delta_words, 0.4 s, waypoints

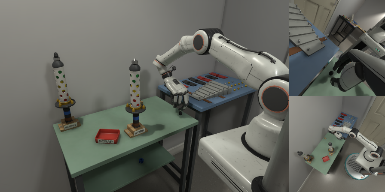R 213 555 1042, 2 100 0, 68 -1 -73, 27, tips 22 42 177, 33 91 178, 9 91 178, -14 57 94, -31 55 84. Base. Camera 1330, 0 42 91, 100 0 0

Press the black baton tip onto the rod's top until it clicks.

R right 12 down 21 near 5 open 1t500500500i500500500m500500499r500500500l501500500 B500500500
